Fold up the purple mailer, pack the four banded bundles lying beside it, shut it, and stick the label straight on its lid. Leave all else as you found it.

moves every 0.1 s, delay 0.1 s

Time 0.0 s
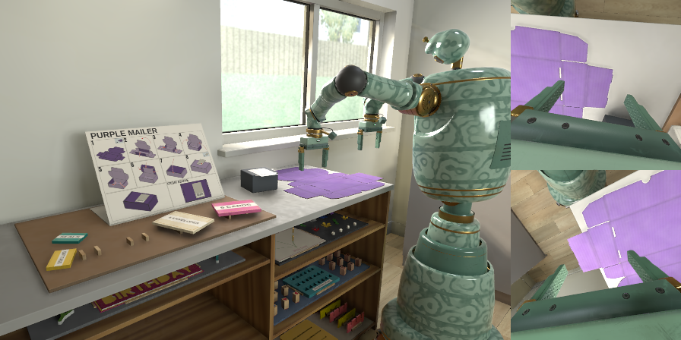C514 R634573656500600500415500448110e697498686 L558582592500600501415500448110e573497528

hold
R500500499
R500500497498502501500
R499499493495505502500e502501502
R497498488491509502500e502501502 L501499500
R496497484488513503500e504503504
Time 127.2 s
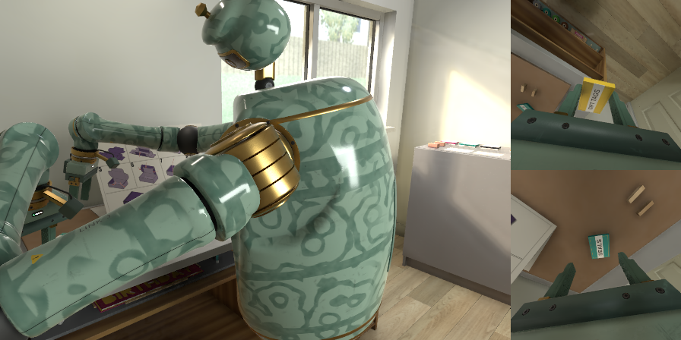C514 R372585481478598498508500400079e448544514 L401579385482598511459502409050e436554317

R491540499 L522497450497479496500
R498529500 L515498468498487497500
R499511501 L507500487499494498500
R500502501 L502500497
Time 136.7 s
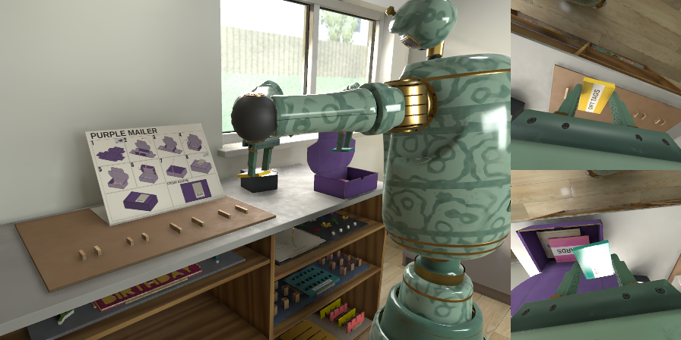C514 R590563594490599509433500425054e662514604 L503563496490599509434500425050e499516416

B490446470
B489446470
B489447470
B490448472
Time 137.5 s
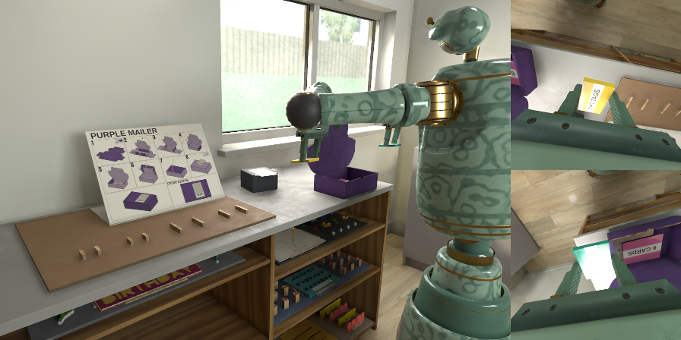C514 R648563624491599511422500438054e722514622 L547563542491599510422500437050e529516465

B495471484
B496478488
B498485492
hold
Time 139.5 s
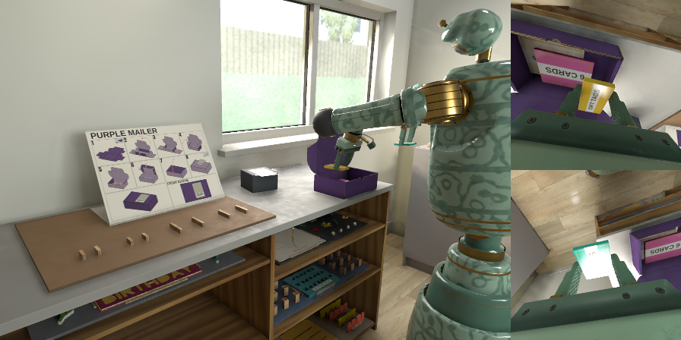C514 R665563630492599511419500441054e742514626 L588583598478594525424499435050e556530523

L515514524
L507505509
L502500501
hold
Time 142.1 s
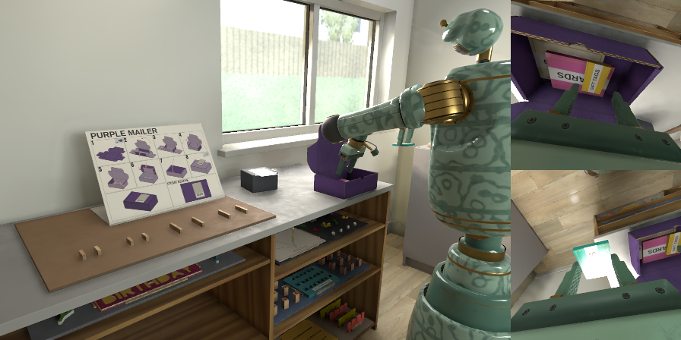C514 R661565630491599512420500441054e740514626 L592588606477594526424500435061e565535532

R438523496503498502500 L482482470
R439523496504497503500 L477488461
R440523496504497504500 L475490457
R441524494503497504500 L475491457
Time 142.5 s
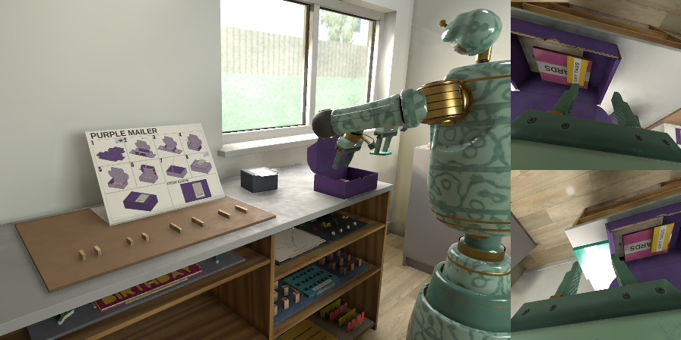C514 R635575629488598515422500438054e717521629 L584581593477594527424500435061e555530522

R442524493503497503500 L475491457
R446523491503498503500 L475491458
R453522487 L476491458
R466517488 L482493467
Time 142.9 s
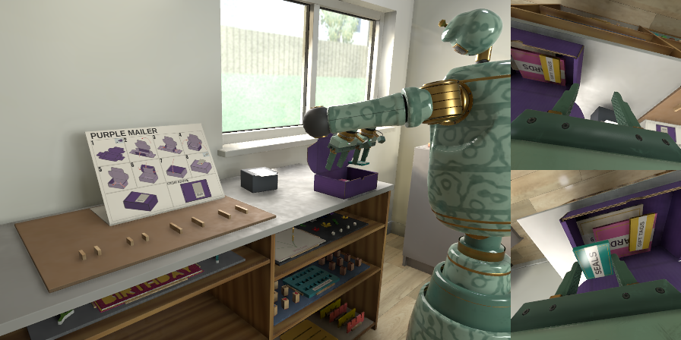C514 R611585626485597518424500436054e694528625 L573577575477594527424500435061e546527503

R483508493 L491497483
R495502499 L497499495
hold
hold
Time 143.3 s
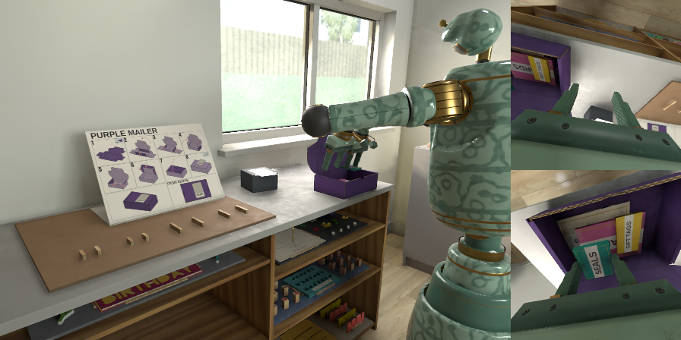C514 R605589624484597518424500436054e686531621 L570576568477594526424500435061e543525493

R500499499
hold
R501508499
R500523499
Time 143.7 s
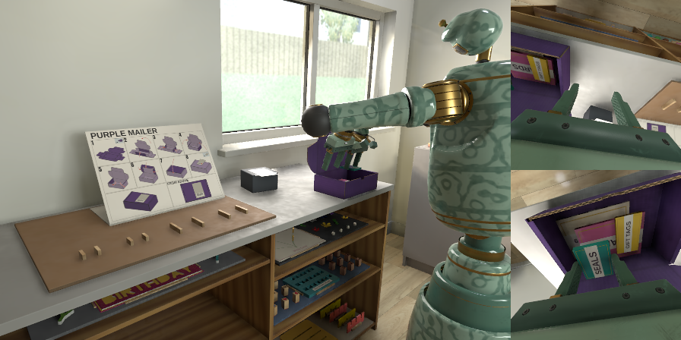C514 R604589623484597518424500435054e685531621 L570576568477594526424500435061e543525493

R500532499
R500531499
R501525500
R501517500
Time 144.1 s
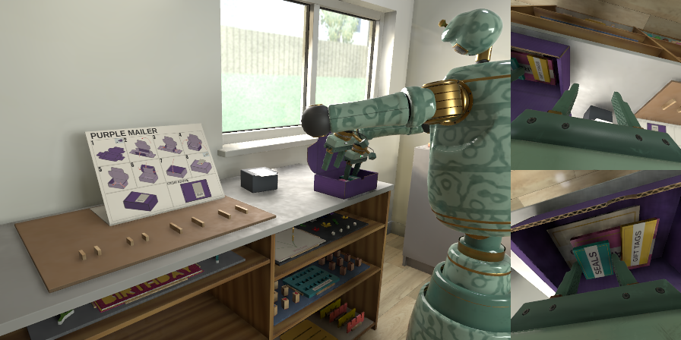C514 R604602623484597518424500436054e685538618 L570576568477594526424500435061e543525493

R501510499
R500504500
R500502500500500500511
hold
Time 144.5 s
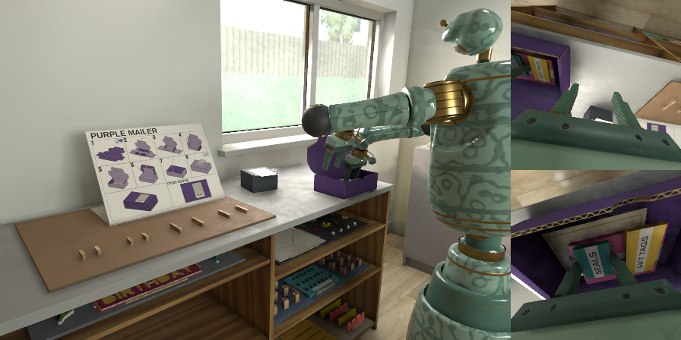C514 R604605623484597519424500435054e685540617 L570576568477594526424500435061e543525493

hold
hold
R501494500
R501481500
R500469500
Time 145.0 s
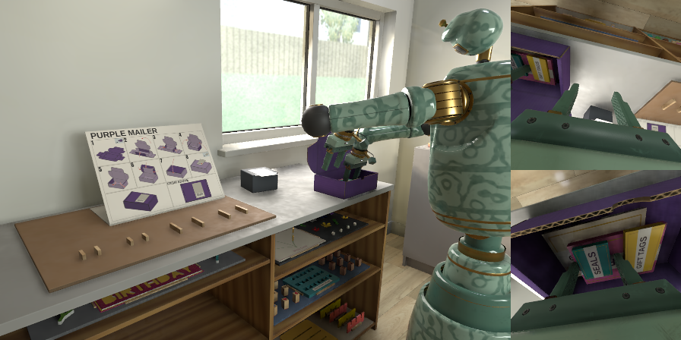C514 R604605623484597519424500435065e685540617 L570576568477594526424500435061e543525493

R500466500
R500473500
R500486500
hold
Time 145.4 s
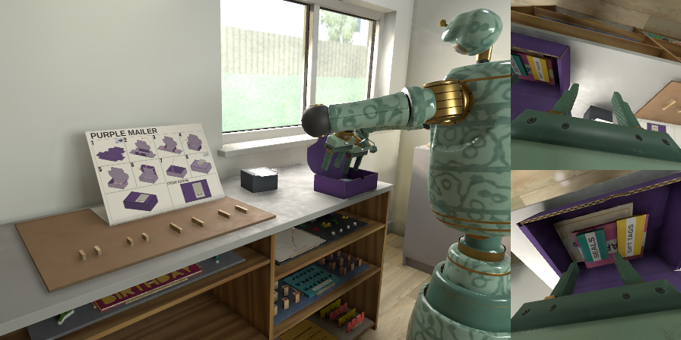C514 R604592623483597519424500435065e686534620 L570576568477594526424500435061e543525493

hold
hold
R501492499 L496492510498510504527
R502485500 L492485520495521508500
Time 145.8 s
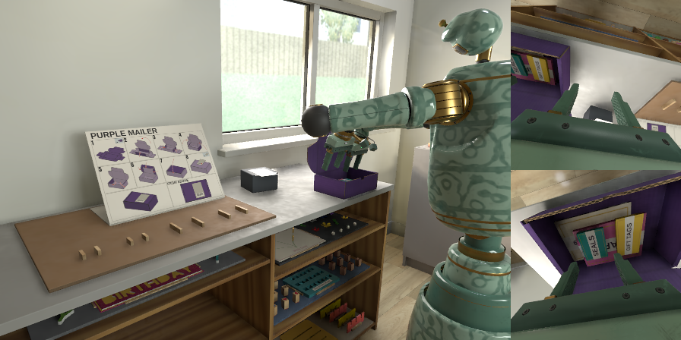C514 R604591623484597519424500435065e686533620 L569576569477594526423499436061e543525493

R504484502 L490482525494525510500
R508487503 L490482525495524510500
R514490505 L490482525495524510500
R518493506 L490482525495525511500
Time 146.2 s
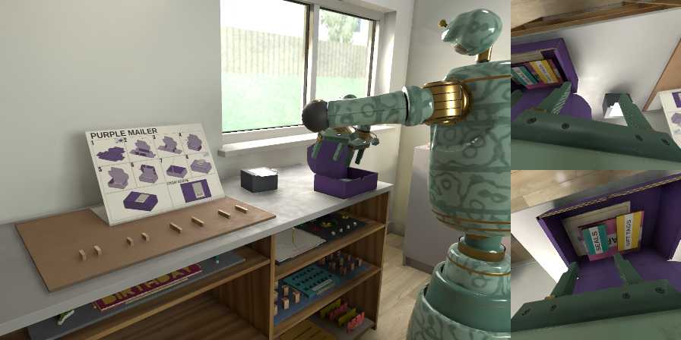C514 R607585624484597519424499435065e687530622 L565568579473593527407483468088e544522500

R520495508 L491482525495525511500
R520495508 L490482525495525511500
R520495508 L490482525495525511500
R521496508 L490482525495524510500
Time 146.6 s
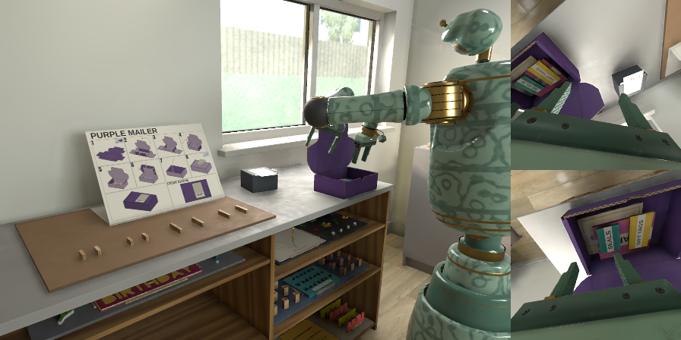C514 R615582627483597519424499435065e695528625 L561560590470590530406466506088e546520508

R521496508 L491482524495524510500e507500516
R521495508 L491481525495525511500
R520495508 L490482525495525511500
R520495508 L492483525495524511500
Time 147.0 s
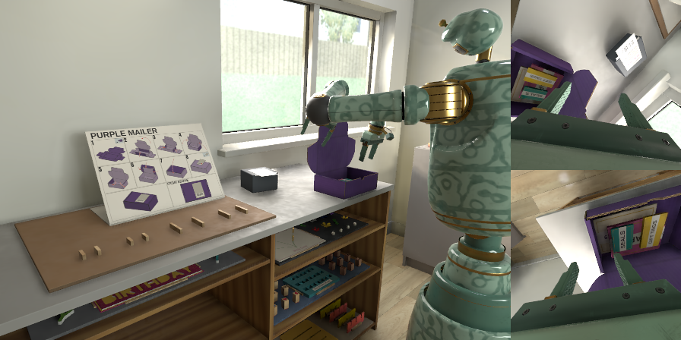C514 R624581631483597519424500435065e705527627 L557553601468588534421455542088e549519515

R521496508 L498485527496521510500
R521495508 L508488531498517509500
R521495508 L526494536502510507500
R520495508 L542499540505504506500
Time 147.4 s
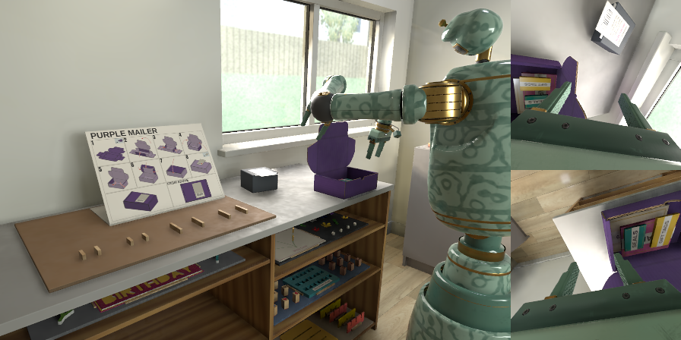C514 R633579635483597519424499435065e714526629 L558547614466586539443449564088e554517524

R521496508 L549502542506501505500
R521495508 L549504540507500506478
R520495508 L539507525512499510500
R518495508500499500491 L529511508518499515477
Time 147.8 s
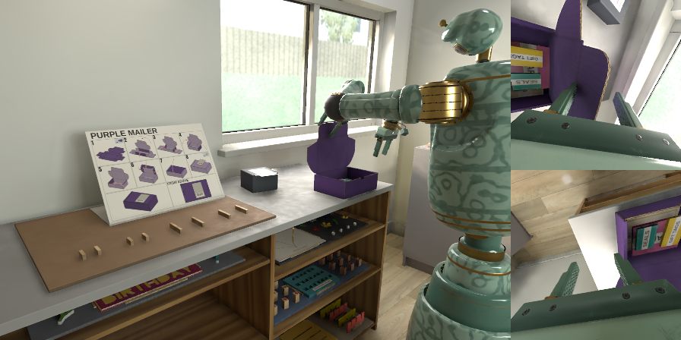C514 R642577639483597519424499435065e723525629 L577548631459579546449438560066e568518539

R507494506500494500500 L520511495521500517500
R495493505501490501500 L516511489522501518490
R489494506501488502500 L512515489521501518483
R488495507500487502500 L508519492521500517482
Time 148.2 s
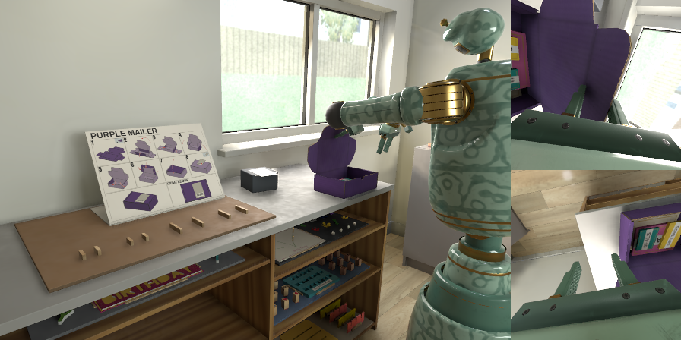C514 R644574641480596518431499428056e727524628 L585550628442547566470412536029e568525539

R488494507500487502500 L505512495522500518500e505522497
R489492505501487502500 L506508494522500519490e508519500
R489492504502487502500 L506507494522500519500
R489493505501488502500 L505507495521500518500
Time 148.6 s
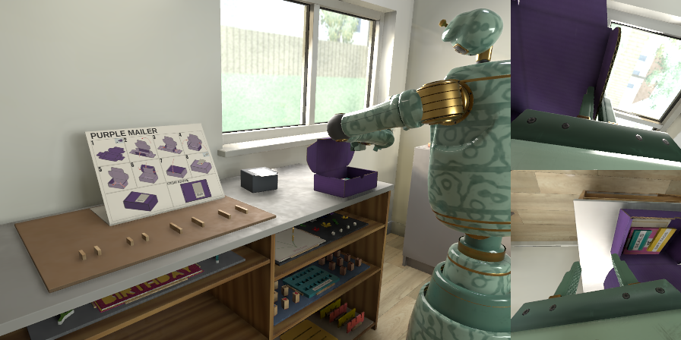C514 R639571644475596514446498416056e725524629 L588555626434506575496400505009e570535537

R489494505501488503500 L504505496513500512500
R489493505501487503500 L502501497503500503538
R489493505501487502500 L503491496491500492500
R489493505501488502500 L502481493483500485540e486482496
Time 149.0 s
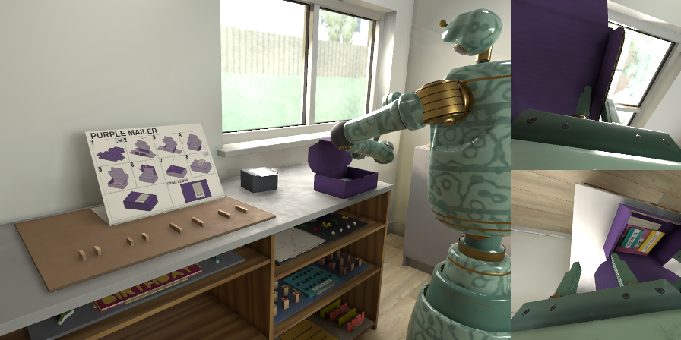C514 R634569646469595510464498407056e723525629 L589556624435489575507401492033e574541537

R489492504501488502500 L492479486479500482518e478478490
R490493504501487502500 L478482479478500481510e471478481
R489493504501487502500 L462486473478500481500e464476470
R489493505501487503500 L453489470478500480488e463474463
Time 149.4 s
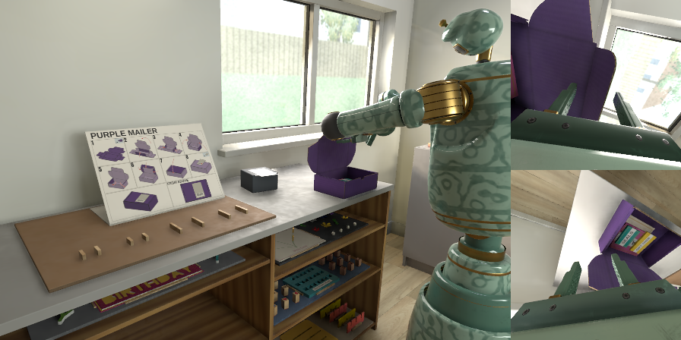C514 R629566648465594504482498402056e719525629 L583548618438530572481405523068e564533532

R489493504501487503500 L457495473481500478500e469479463
R490493504501488502500 L467501480485499476500e478484470
R490493504501488502500 L477507488488498475500
R490493505501488502500 L484511493491498473500
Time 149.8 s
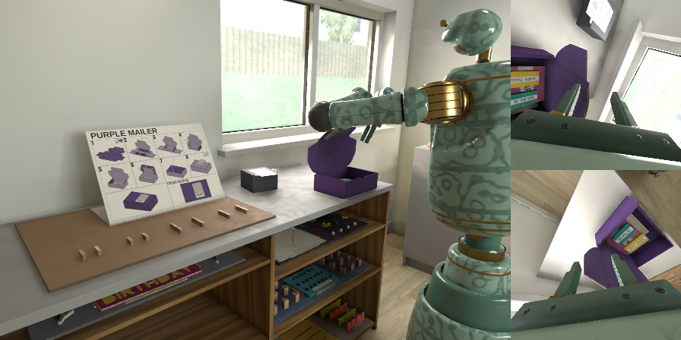C514 R624563650462592499501499400056e714526629 L567547608454566560452425546056e551524518

R490493505501487502500 L487513495492498472500
R490492504502487502500 L488513495492498472500
R490492504501488503500 L489512495492498472500
R490493504501488503500 L490511496492498472500
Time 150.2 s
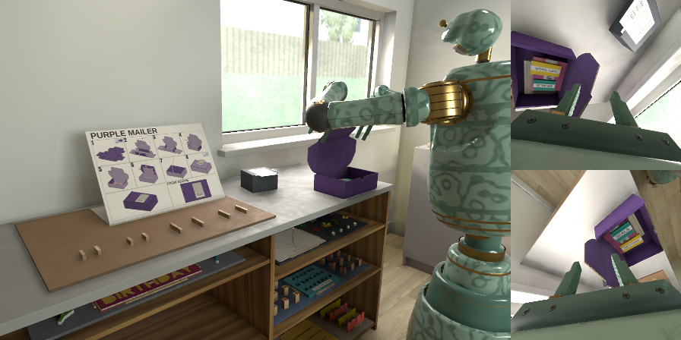C514 R620560652460591493521501402056e708525628 L561552606485586549426457552056e548524512

R490494505501488502500 L490511496492498473500
R491494504501488502500 L490509496493498475500
R495495502501493501500 L494505497496499484500
L499502499498500494500
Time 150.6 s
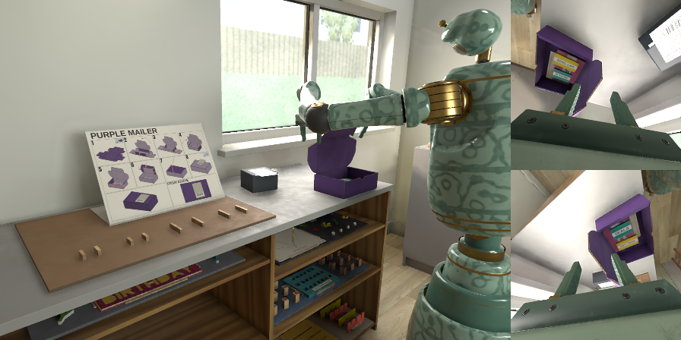C514 R616558654459590486537503407056e701524628 L557557604518590540415494552056e548525512

L501500499499500499500
R501500500500500500500
hold
hold
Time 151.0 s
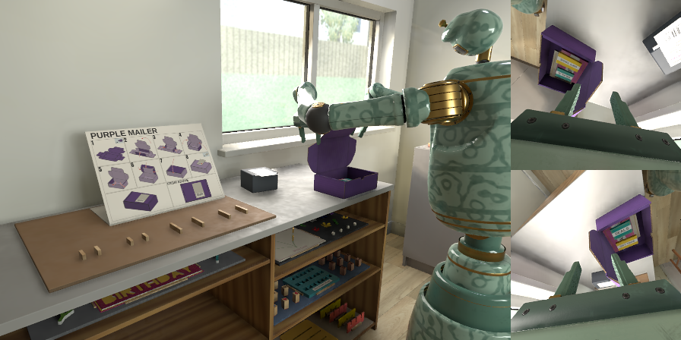C514 R616557654459590486538503407056e701523627 L557557604520590538415497552056e549525512

R496504501499501499500 L502504505499499499500
R493510502497503498500 L503509511497498497500
R491515501497503498500 L503514512497498498500
R492516498499503499478 L504515508499497500479
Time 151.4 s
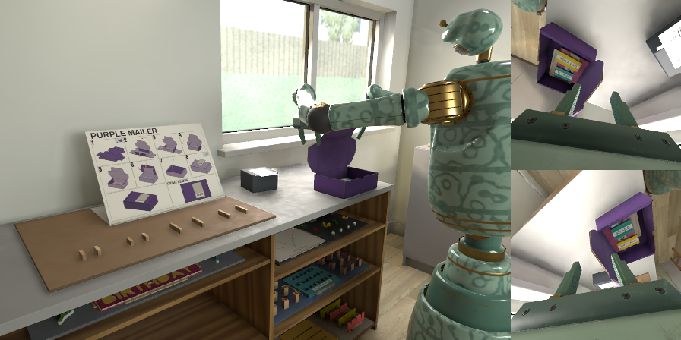C514 R614560655460590484536499407056e697524627 L557560607522591536414501551056e550525515

R498509492501506500500 L508509500500494500500
R504502488501510500477 L511502494501491500460
R507499487500511500500 L512499492500489500477
R506500488500511500494 L511499493500489500486
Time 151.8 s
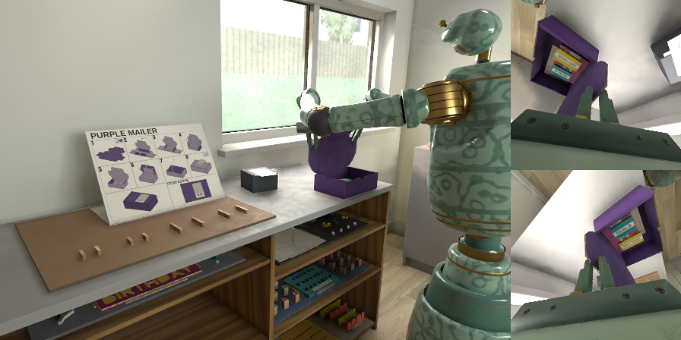C514 R613564652459591489525500403013e699526627 L561563607518591538409500542012e551527515

R503500492500508500494 L508499496500492500500
R502500496500506500495 L503500497500494500500
R500500495500513500500 L504500499500487500500
R499500493500522501500 L507500499500477500500
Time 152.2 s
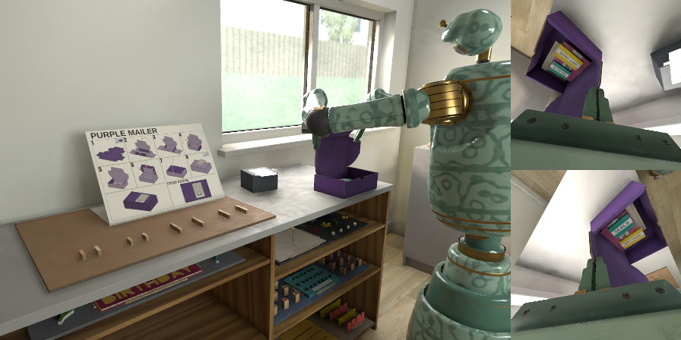C514 R614564649458591495513500401002e704527627 L563563605512591540404500530002e549527512

R500500492500527501500 L508500499501473500500
R500500491500528501500 L509500499500473500500
R499500492500528501500 L509500500500473500500
R498500492500527501500 L508500500501473500500
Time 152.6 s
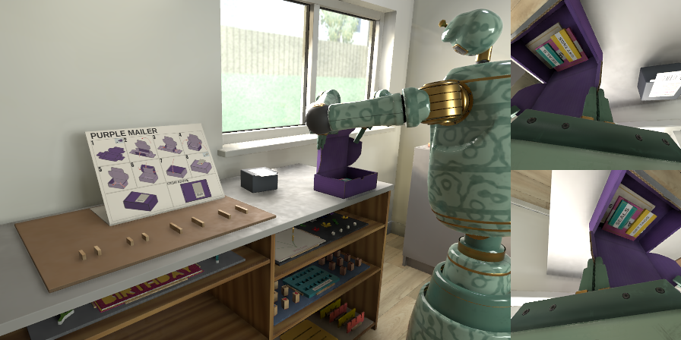C514 R614564645458590512473501404002e708526628 L566563605495590543401499490002e549526512

R497500493500527501500 L508500501501473500500
R497500493500527501500 L507500502501472500500
R497500493500527502500 L508500502501472500500
R498501493501526502500 L508501501502474500500
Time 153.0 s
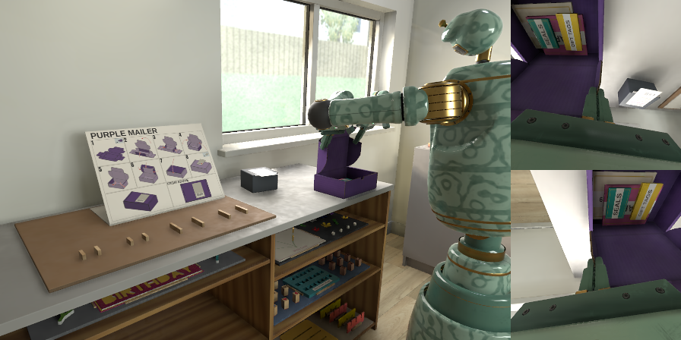C514 R613564642465589529437500423002e705524628 L570563606477589539413499450002e551522518

R501503491504520505500 L509502498505481502500
R505505490507513507500 L509505494508488505500
R509507489510506509500 L510507490510494508500
R511509488512501510500 L511509487511498510500
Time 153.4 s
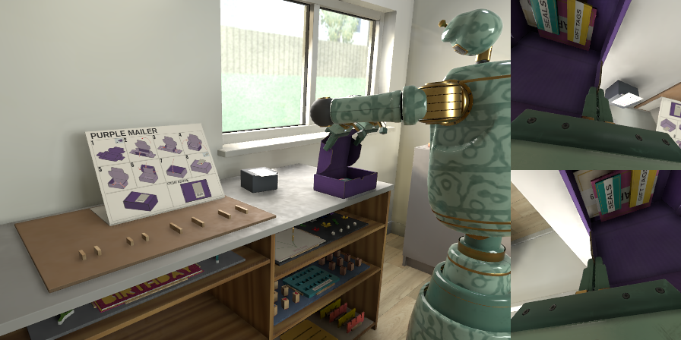C514 R614565638467583544419499441002e703524628 L573565604462583540429501430002e553521522

R512510488513499511500 L511510486512501511500
R512511488513499511500 L510511487512501511500
R511512489513499510500e516518496 L509512488512501511500
R510513490514499510500e514519495 L509513488512502511500
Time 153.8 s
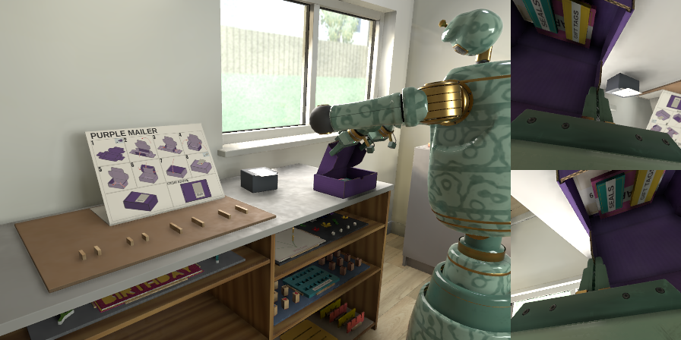C514 R619569633453566559420497440002e711531627 L578569599449565556428502431002e553527519

R510514491513498510500 L509515488512502511500
R509514491514499510500 L508515489512501511500
R509515492514500510500 L507516491512501511500
R507516493514499511500 L506517491512500511500
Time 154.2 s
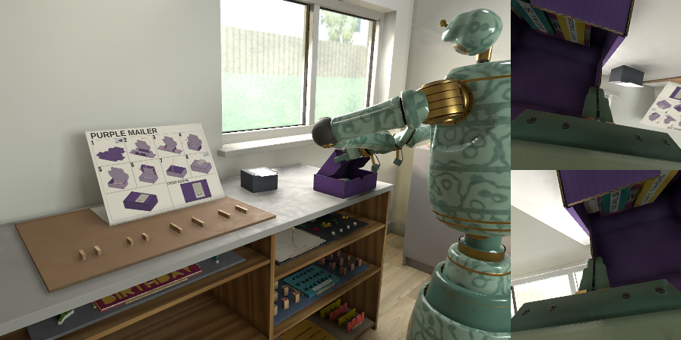C514 R622575629443543570422497438002e717540624 L581575595441543568425502433002e555536517

R507516494513499511500e506519491 L506517492512500511500
R507514494512500509500e503517491 L506516493511500510500e512527494
R504508496508500506500 L504510495507500506500e508521492
R502503498 Le504512493
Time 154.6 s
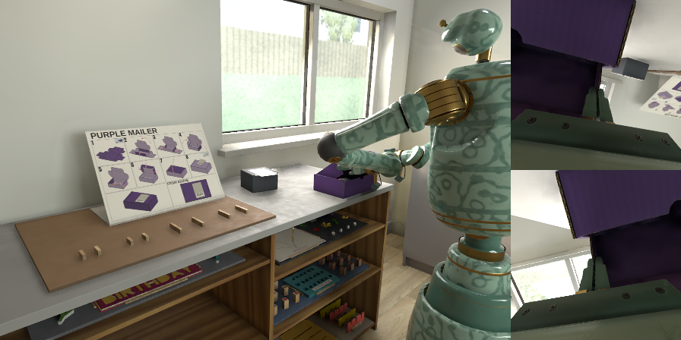C514 R625582626437520575423498436002e720549620 L584581592436520574424501434002e559548516

L500501499500500500500
L500501499
hold
hold
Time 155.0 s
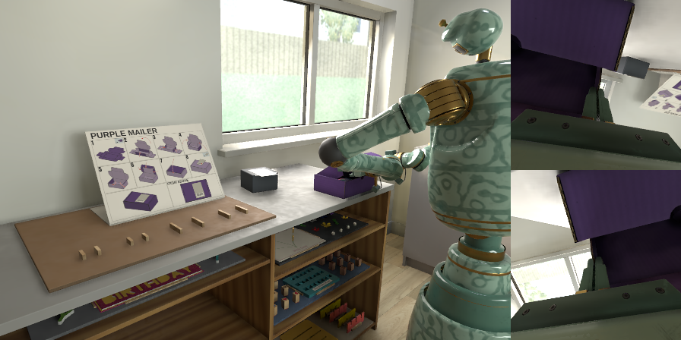C514 R625582626437519575423499436002e720550620 L584582591436519574424501435002e560551514

R500500500500501500514
R502499497
R512496485
R523493475499500500500e516506496
R527493488496500498500e522495501
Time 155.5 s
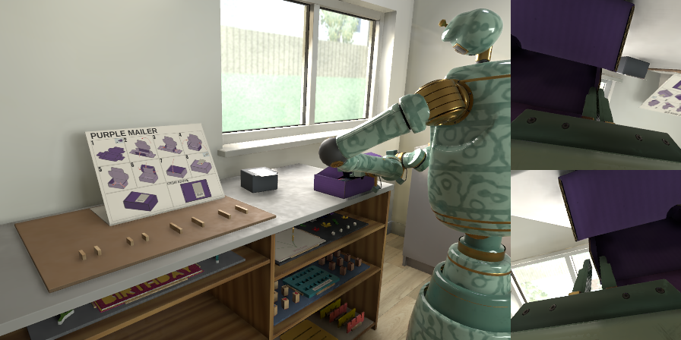C514 R627581624437519575423499436016e721552619 L584582591436518574424501434002e560551514

R526495507493500494500e526482507
R525496517492500493500e528474509
R523495517492499492500
R515493512492497487500
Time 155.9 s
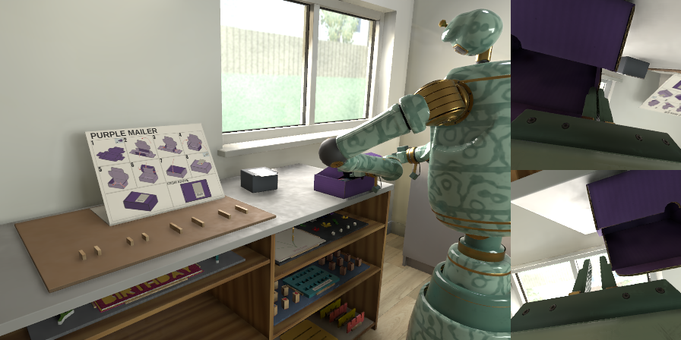C514 R639579624439529573423498436016e732546621 L584582591436518574424501435002e560551514

R506491506492494481500
R500489502492492478500
R498488500491491477500e492466511
R498488498491491476500e487465511
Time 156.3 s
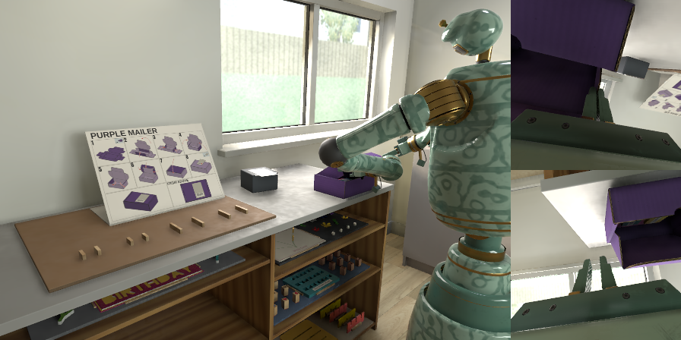C514 R642575627443552564429509430016e737533624 L584582591436518574424501434002e560551514

R498487498491490476500
R499487498491490476500
R499488498491490476500
R498488497491490477500
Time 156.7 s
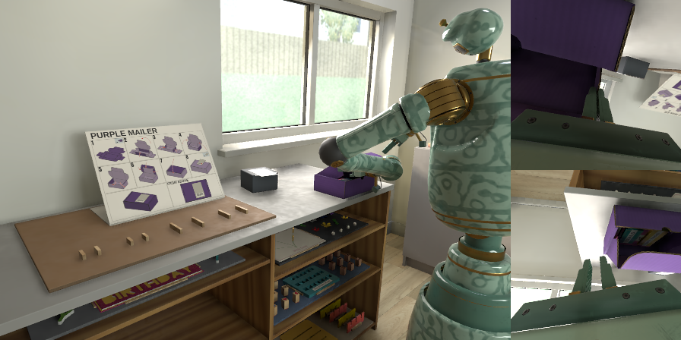C514 R642570626458577548446521419016e731519628 L584582591436518574424501434002e560551514

R496488496491489478500
R493490494491486480500
R489492491491484482505
R483496488491482485500
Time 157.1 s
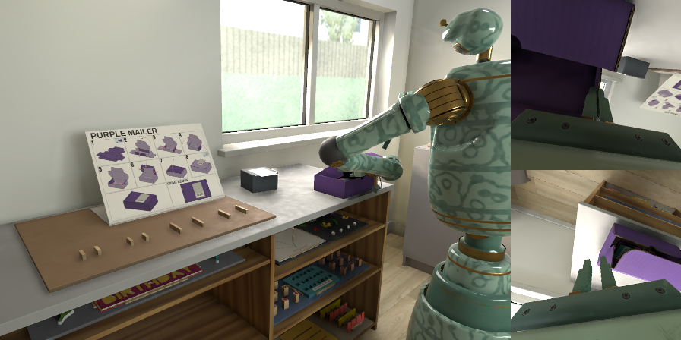C514 R640565625479592532469524408016e720509630 L584582591436518574424501434002e560551514

R478499486491480489510
R475501484490477491500
R473502483490476492510
R473502483490476493500
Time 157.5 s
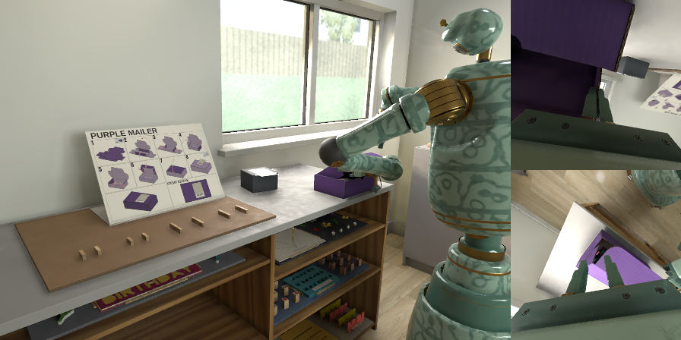C514 R631564619490599513502514401030e707507629 L584582591436518574424501434002e560551514

R473502484490476493510
R473502484491476493500
R473502484491477493510
R475503484491478494500
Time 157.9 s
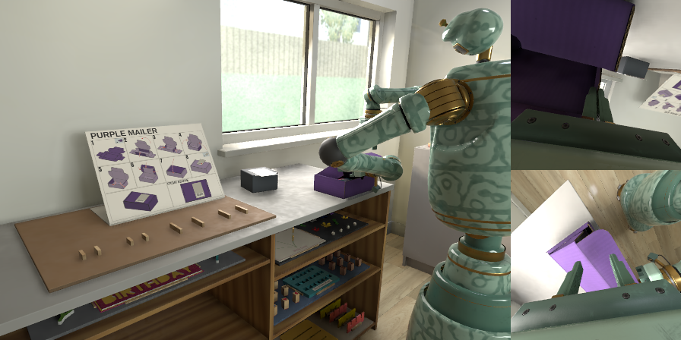C514 R619565612500600496538497408050e691510625 L584582591436518574424501434002e560551514

R477504484492480495510
R481508486496486497500
R486513487500493500500
R489516488502498502500
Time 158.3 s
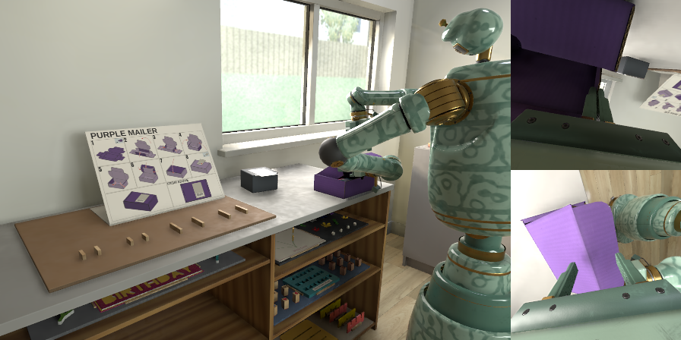C514 R609567606510599487562483423070e676513618 L584582591436518574424501434002e560551514

R491515489503499502500 L500500500500500499514
R495510494502500501500
L502499497
L512495486e505517488
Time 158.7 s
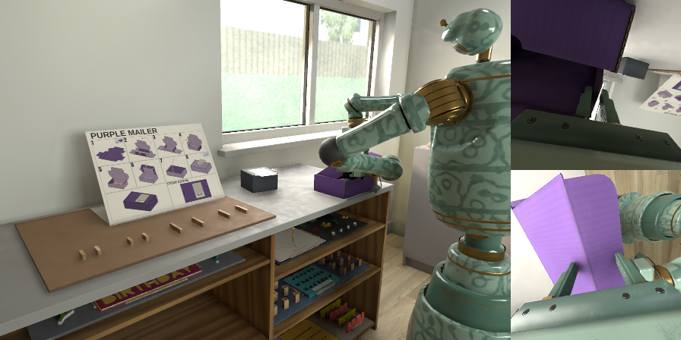C514 R605573602509599490564486424070e672517616 L584582591436519574424502435016e560551514

L520492473499500500500e509529477
L508492470497500498500e501519471
L490494475494500495500e488499472
L480495478493500493500e480486474
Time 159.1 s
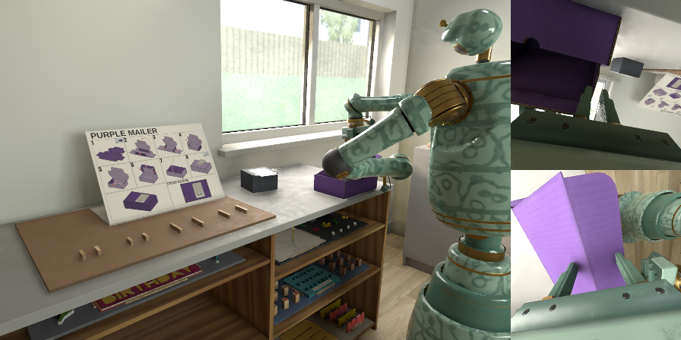C514 R605573602509599490564487424070e672517616 L589580582436522574424501435016e561559505

L478497480492500492500e478479476
L479500490489502489500
L481504500486504484500
L482506507485506481500
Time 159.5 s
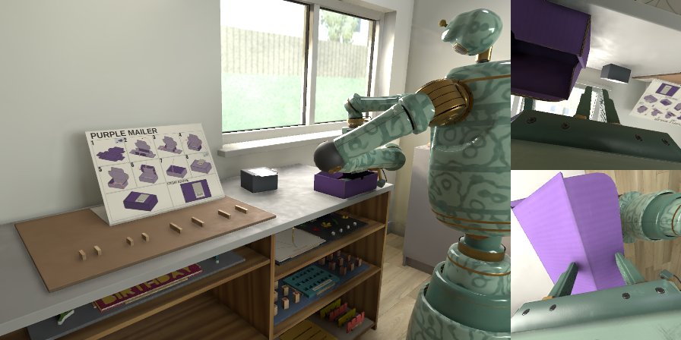C514 R605573602509599490564487424070e672517616 L580579575441540571424502435016e552550495

L483506510484507480500
R500500499 L483505510484507479500e485461490
L484505511484507478500
L484505514486507478500
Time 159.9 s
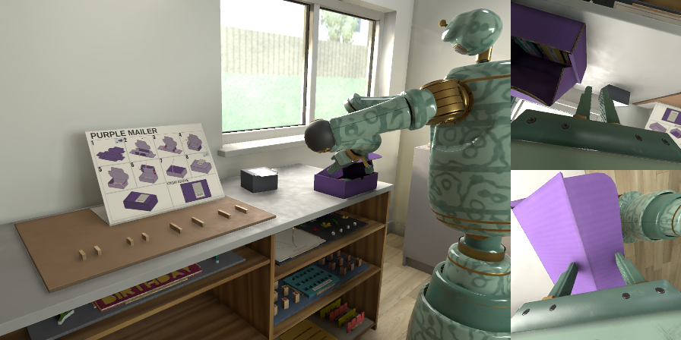C514 R605573602509599490564487424070e672517616 L572582579464569562420511441016e544533490

L484505519488508479484
L483507530493508479500
L483509543499508479500
L482510553503508479500
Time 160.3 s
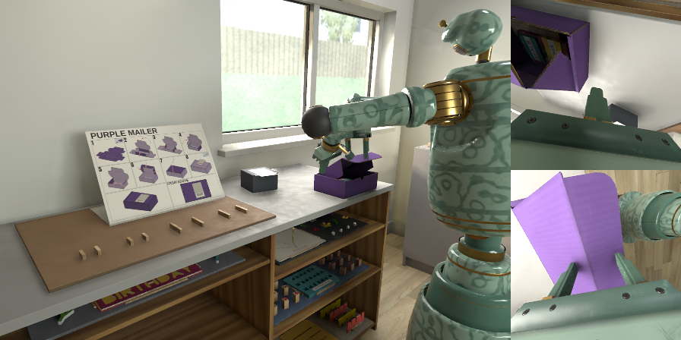C514 R605573601509599490564487424070e672517616 L564584588495586551419527447000e543526492

L483510556506508479500
L492511550508508481500
L504512540510507485500
L516512530512506488500
